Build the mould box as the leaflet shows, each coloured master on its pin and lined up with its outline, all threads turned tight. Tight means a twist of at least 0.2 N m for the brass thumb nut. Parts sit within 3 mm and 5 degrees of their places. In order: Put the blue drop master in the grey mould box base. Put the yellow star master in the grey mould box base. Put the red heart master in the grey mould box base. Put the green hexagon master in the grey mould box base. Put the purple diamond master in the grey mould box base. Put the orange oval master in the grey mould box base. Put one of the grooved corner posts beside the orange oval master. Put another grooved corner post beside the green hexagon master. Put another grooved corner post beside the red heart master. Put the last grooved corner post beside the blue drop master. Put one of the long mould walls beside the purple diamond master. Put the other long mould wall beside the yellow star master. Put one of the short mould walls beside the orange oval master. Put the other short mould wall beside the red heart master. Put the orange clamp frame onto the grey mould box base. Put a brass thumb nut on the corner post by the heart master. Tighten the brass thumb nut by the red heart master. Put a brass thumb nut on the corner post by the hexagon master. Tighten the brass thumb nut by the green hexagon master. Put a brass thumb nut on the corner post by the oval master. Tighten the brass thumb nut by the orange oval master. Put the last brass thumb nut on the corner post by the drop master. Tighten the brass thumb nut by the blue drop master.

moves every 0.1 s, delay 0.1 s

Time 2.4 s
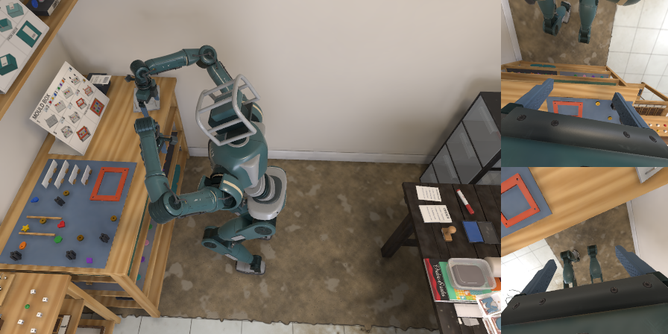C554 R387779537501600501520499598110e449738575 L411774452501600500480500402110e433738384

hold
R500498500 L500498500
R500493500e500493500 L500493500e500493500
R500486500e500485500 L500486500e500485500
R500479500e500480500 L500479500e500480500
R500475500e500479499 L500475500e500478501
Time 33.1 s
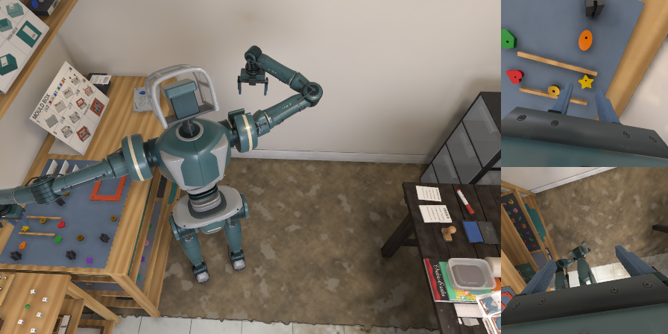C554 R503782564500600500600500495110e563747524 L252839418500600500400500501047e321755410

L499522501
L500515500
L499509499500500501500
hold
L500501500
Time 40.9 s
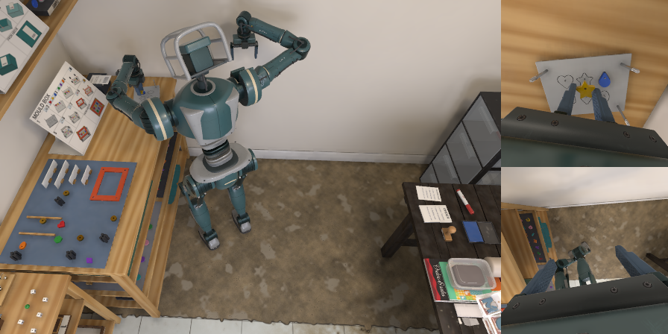C554 R492782632500600500599500512110e558747603 L342838626499600501513499599031e344778550

L499511499
L499507499
L500503500
hold
hold
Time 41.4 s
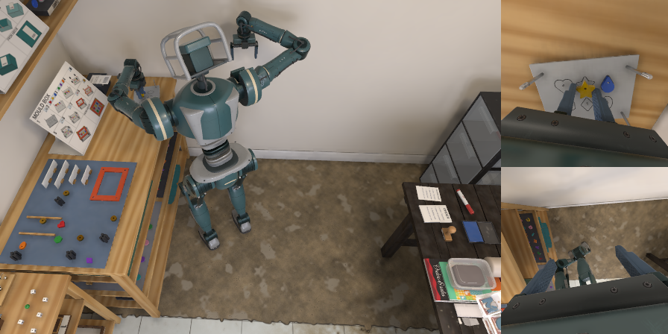C554 R492782632500600500599500512110e558747603 L342842626499600501513499599031e345780550

hold
hold
hold
L500500499
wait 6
L500501500
L499503500
L499504501
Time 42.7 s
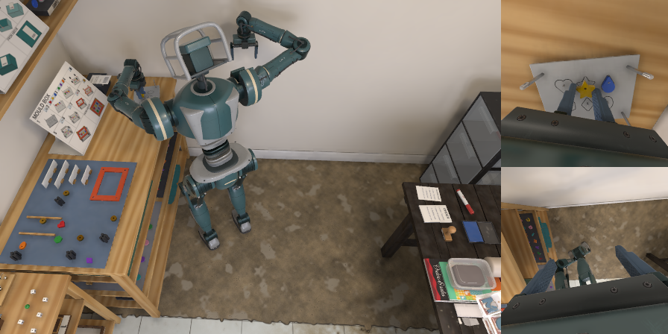C554 R492782632500600500599500512110e558747603 L342842625499600502513499599031e345780550

L500505501
L500505500
L500505499
L500505500
L500505500
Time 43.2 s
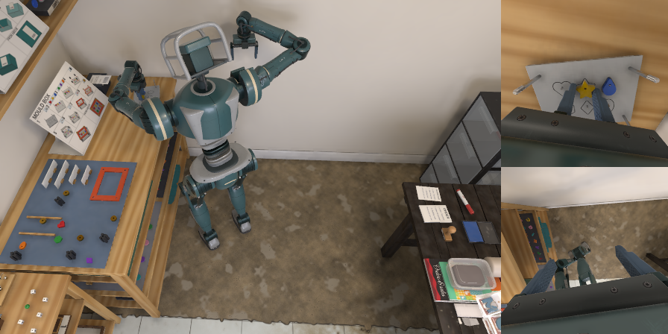C554 R492782632500600500599500512110e558747603 L342845626500600502513498599031e346781550

L500504500
hold
hold
L500500500500500500510
hold
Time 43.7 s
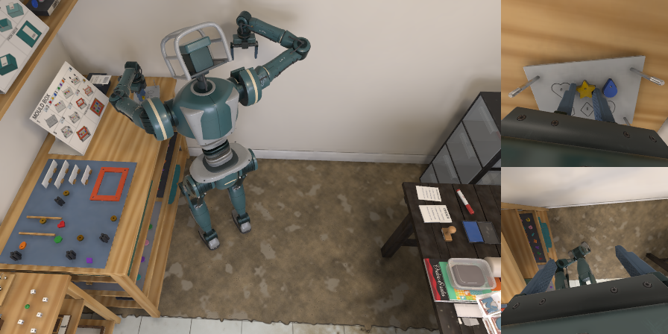C554 R492782632500600500599500512110e558747603 L342846626500600502513499599032e346782551

hold
L500500500
L500498500
L500487500
L500474500
L500465500
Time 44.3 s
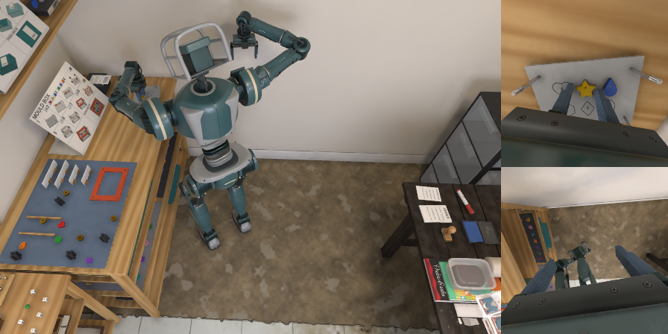C554 R492782632500600500599500512110e558747603 L342844626499600502513498599041e346781550

L499461498500499500500
L496468485500496500500
L492479470500493500505
L487489454500489499500
L484495442500487499500
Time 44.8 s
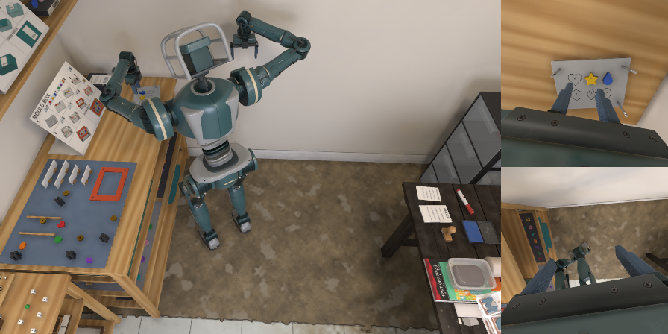C554 R492782632500600500599500512110e558747603 L340827619499600502508498600046e337775543

L483499435499485499500
L483500434499483499500
L483501434500482500500e483494436
L483501435500481500500e488488434
L483501434499480499500e495488434
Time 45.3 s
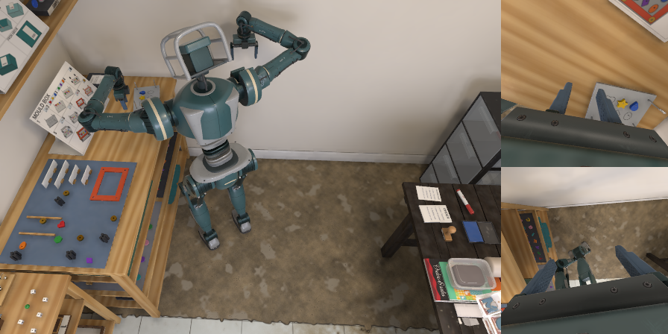C554 R492782632500600500599500512110e558747603 L331825584498600502478498598046e324775509

L482501434499479499500
L482501434500479499500
L482501434500479499500
L483500434500478499500
L483500435499478500500
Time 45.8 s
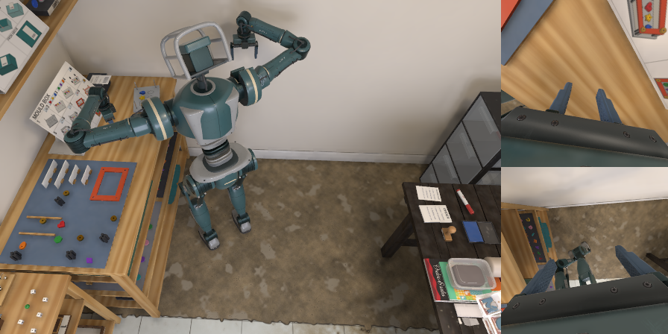C554 R492782632500600500599500512110e558747603 L322825548499600502442498582046e326765473

L483500435499478500500
L482500435500478499500e532473455
L482500434500477499500
L483500434500477500500
L483500434499478500500
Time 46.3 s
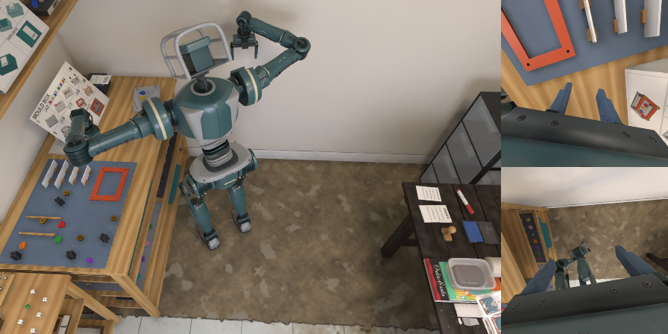C554 R492782632500600500599500512110e558747603 L312825512499600501413499550046e342749446

L483500435499479500500e530486478
L483500434499479500500
L483500434500480500500
L484500435500481499500
L484500436499481500500e514499492
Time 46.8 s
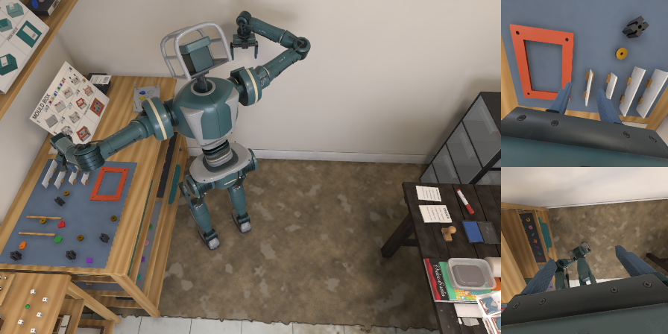C554 R492782632500600500599500512110e558747603 L303825476499600501401499510046e359740435

L484500435499481500500e511503493
L484500435500483500500e505507495
L483501435499484500500e498510498
L484505438499485500500e492512501
L487511450499489500500e490516502
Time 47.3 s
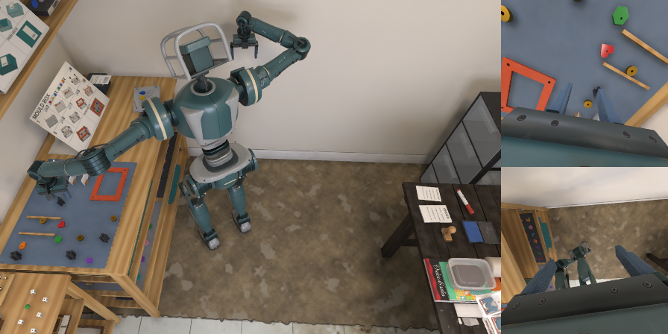C554 R492782632500600500599500512110e558747603 L294826440500600500403500476046e363743431

L490516463499492500500
L494518480499495500500
L497516493
L499511499500499500500
L500507501
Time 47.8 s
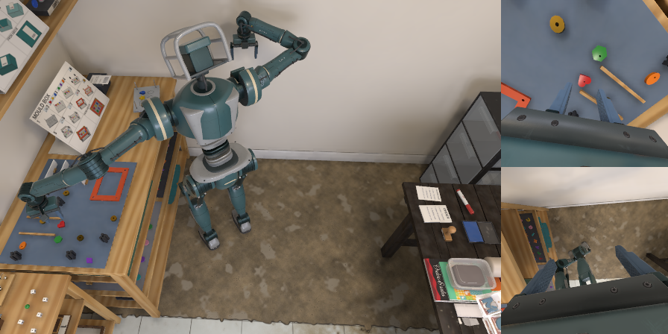C554 R492782632500600500599500512110e558747603 L290834422500600500407500463046e358750433

hold
L500501500
hold
hold
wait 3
L499511501
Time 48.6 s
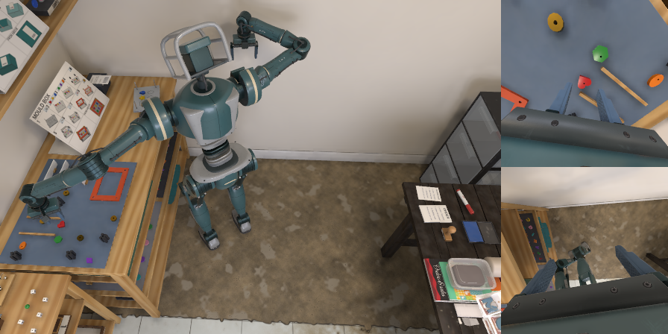C554 R492782632500600500599500512110e558747603 L290836422500600500408501462046e357751433

L498522501
L498525501
L499522500499500501500
L500516501
L500509500
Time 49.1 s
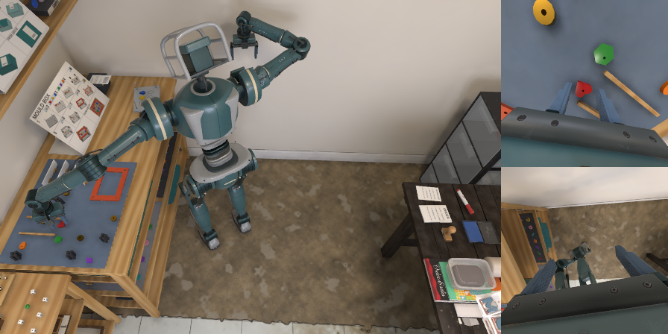C554 R492782632500600500599500512110e558747603 L289846423500600500408500462046e354756435

L500504500
L500501500
hold
hold
L500500500500500500460
L500500500500500500460
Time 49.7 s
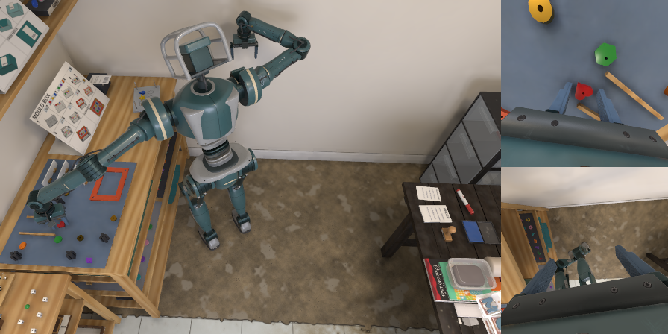C554 R492782632500600500599500512110e558747603 L289848423500600500408500462046e353757435

L500500500500500500460
L500500500500500500466
hold
hold
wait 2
L500488500
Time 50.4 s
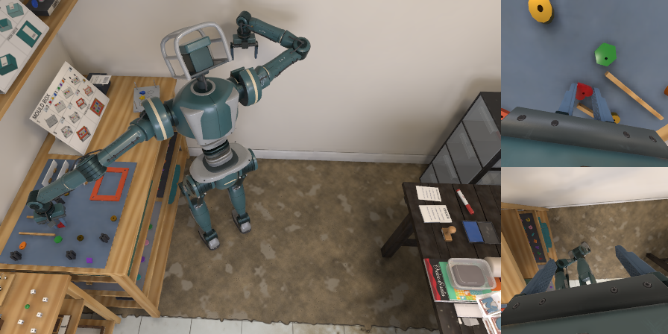C554 R492782632500600500599500512110e558747603 L289848423500600500408500462028e353757435

L500474501500501500500e509490494
L502461504500506499500
L504455511501514499500
L509462529501525500500
L513474548500534500500e517480494
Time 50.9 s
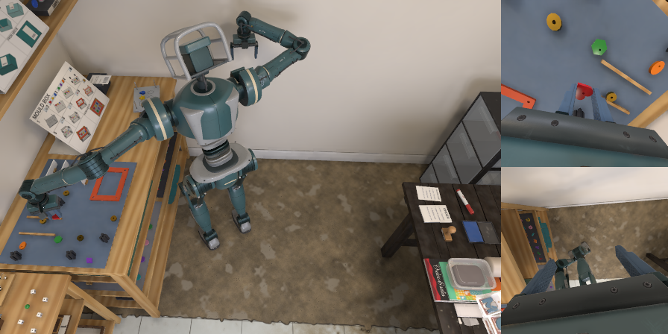C554 R492782632500600500599500512110e558747603 L290830426500600500403500477028e358749433

L516487559500540499500e511490496
L517496563500544499500
L517499562501547499500
L517500560501548499500e494501503
L516501558501548499500e491504504
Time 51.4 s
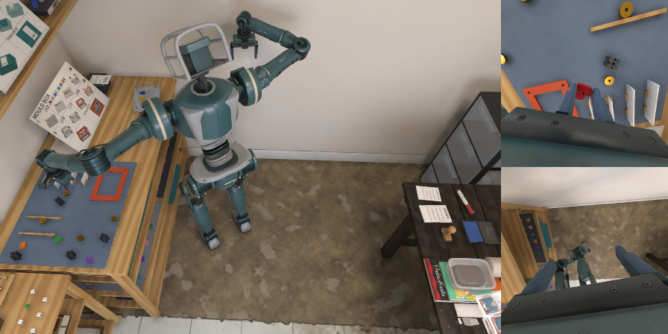C554 R492782632500600500599500512110e558747603 L299825459500600499417500555028e363742431

L515501556501548499500e486505507
L515500554500548499500e483506509
L515500553500548500500e481508511
L515501552500548499500e479508513
L514500551501547499500e476510517
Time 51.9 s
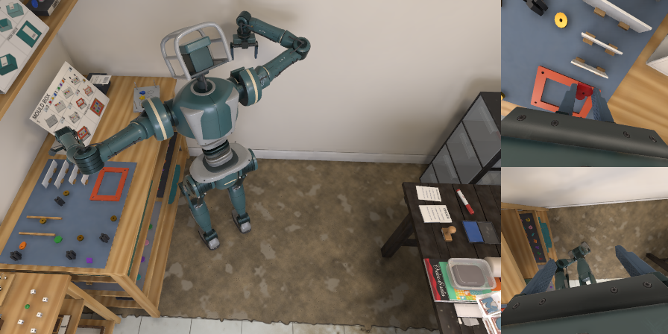C554 R492782632500600500599500512110e558747603 L308825489500600499495501600028e355745435

L513500550501547499500e475512519
L513500550501548500500e474513522
L515500550500548499500e473515525
L514500549500548499500
L514501549501548500500
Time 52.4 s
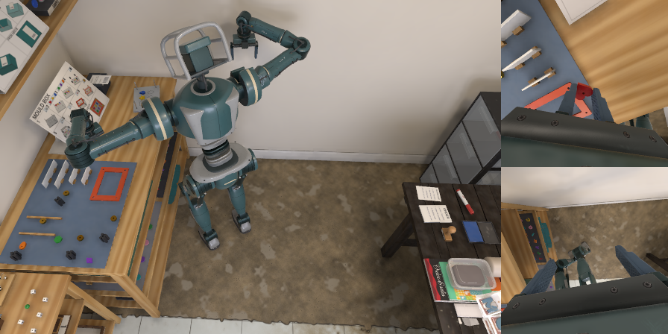C554 R492782632500600500599500512110e558747603 L315825517501600499577500564028e341752447

L514500549501547500500
L515500550500547499500
L514500551500548499500
L514500551500548500500
L515500551501548500500
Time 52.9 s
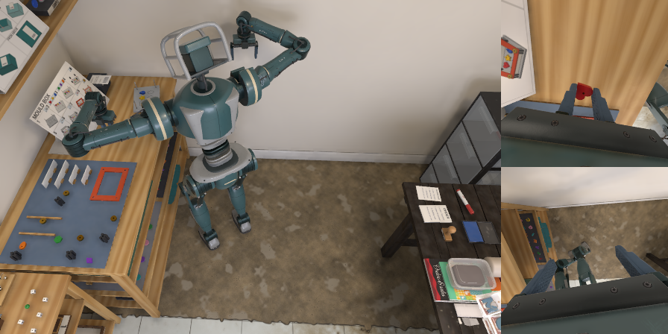C554 R492782632500600500599500512110e558747603 L323825545501600499597499477028e327762468

L516500553501548499500
L516500555501548499500e492510554
L516500556500548500500e497509558
L516499558500548500500e502508560
L518500560501548500500
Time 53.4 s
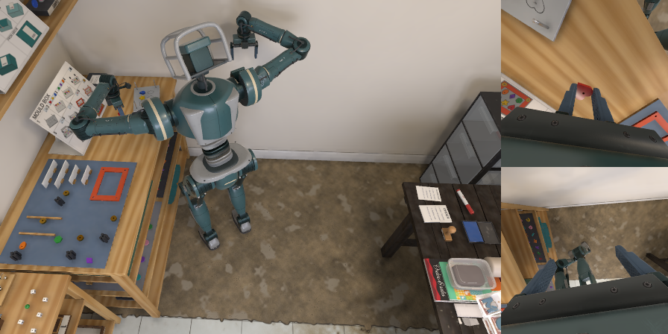C554 R492782632500600500599500512110e558747603 L332825575501600499541498409028e322770498

L518501562501547500500
L518502563501543500500
L518505560501539500500
L514511547501531500500
L509517532501521500500
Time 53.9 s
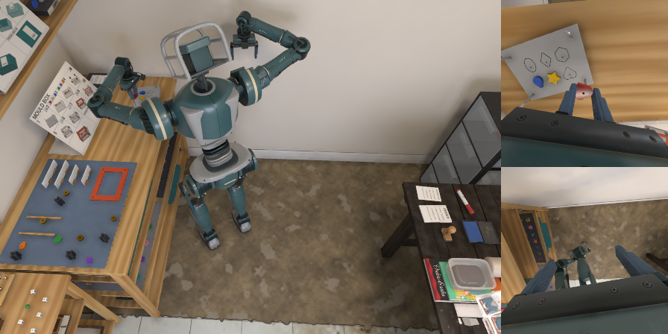C554 R492782632500600500599500512110e558747603 L341826608501600499461499408028e330772532

L504526516501511500500
L501531505
L499526500
L499518499500500500500
L500511499
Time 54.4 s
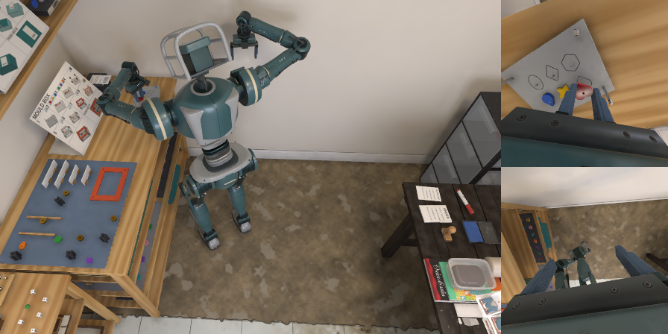C554 R492782632500600500599500512110e558747603 L343840614501600499448500414028e336777540

L500507500
L500503500
hold
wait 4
L500501500
L500503500
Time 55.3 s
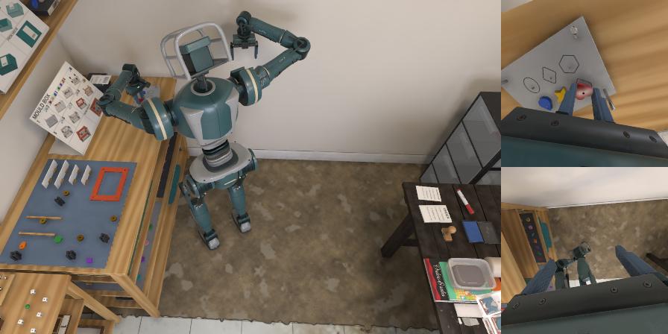C554 R492782632500600500599500512110e558747603 L343842614501600499448500414028e337779540

L500504501
L500505501
L500505500
L500505499
L500505500
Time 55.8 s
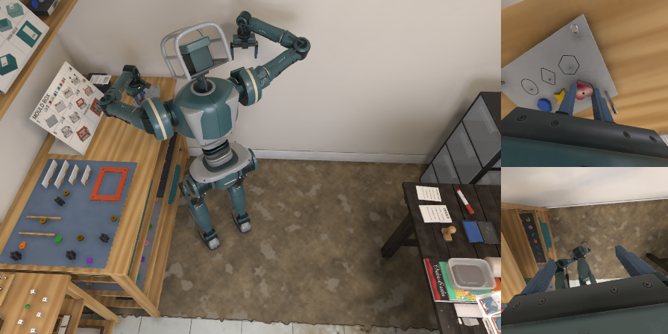C554 R492782632500600500599500512110e558747603 L343844614501600499448500414028e337780541

L499505500
L500504500
hold
hold
L500501500500500500510
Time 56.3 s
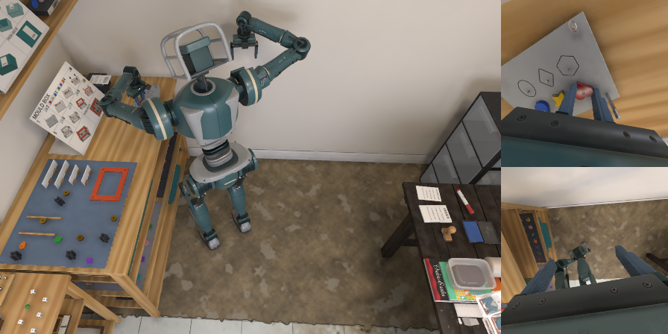C554 R492782632500600500599500512110e558747603 L343846614501600499448500414028e338781541

hold
hold
hold
L500493500
L500482500
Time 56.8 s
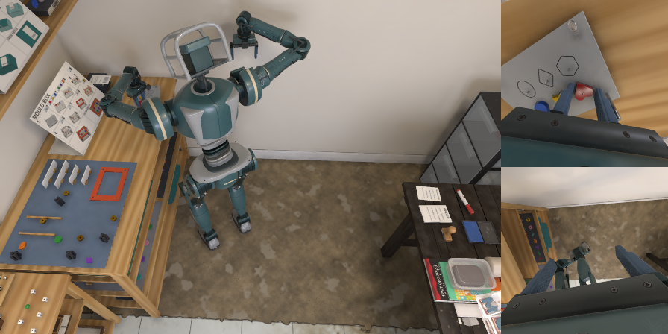C554 R492782632500600500599500512110e558747603 L343846614501600499448500414038e338781541

L500470500
L500461500
L499462494500498499500
L495472482500494499500
L491483467500489500507
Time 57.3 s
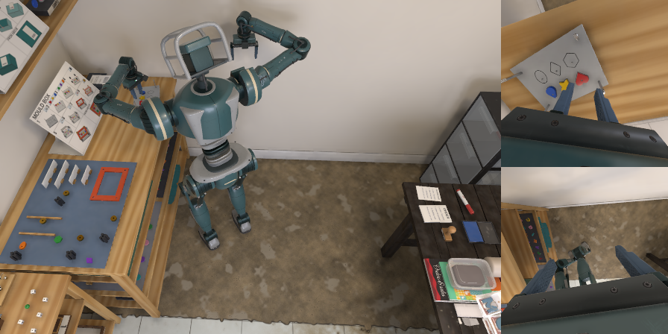C554 R492782632500600500599500512110e558747603 L342829612502600500451500413038e334774539

L487491451500485500500
L485496441500482500500
L484499437499479499500
L484500437499477499500
L484501437499476500500
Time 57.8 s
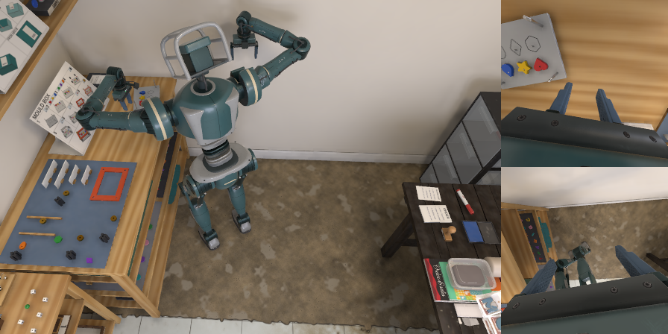C554 R492782632500600500599500512110e558747603 L335825583502600500482500402045e323771512

L484501436500475500500
L484501436500473499500
L484501437499472499500
L484500437499472500500
L484500437500472500500
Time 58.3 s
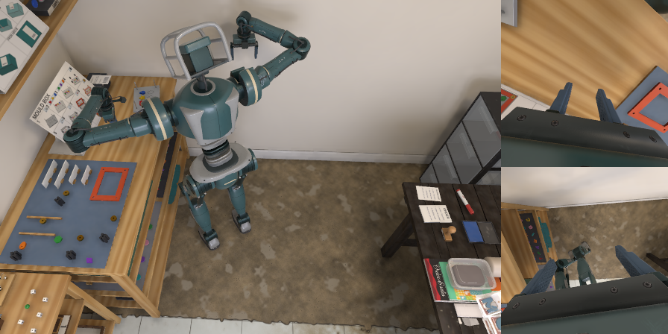C554 R492782632500600500599500512110e558747603 L326825548502600501532500405045e325765476

L484500436500471500500
L484500436499470499500e532478450
L483500436499470500500
L483500437499470500500
L484500436499470500500
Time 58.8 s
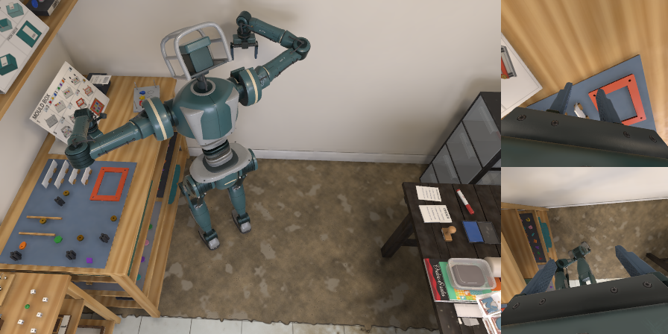C554 R492782632500600500599500512110e558747603 L318825513501600501578500437045e341752447

L484500436499470500500e537485471
L485500436500471500500
L484500437500471500500
L484500437499471500500
L485500437499472500500e522497489
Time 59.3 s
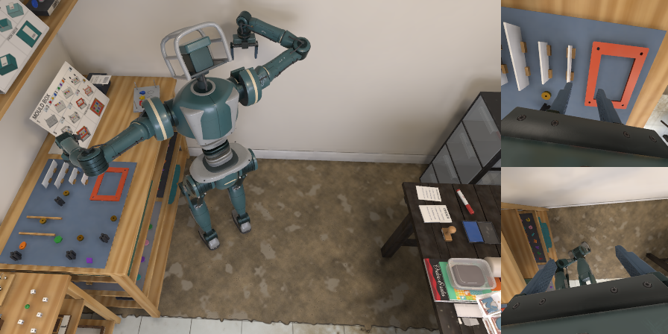C554 R492782632500600500599500512110e558747603 L309825478501600502600499490045e361744432

L485500436499472500500e518500491
L485500437499473500500e512501494
L485500437499475500500e507503496
L484500437499476501500e502505498
L484499437499477501500e497507500
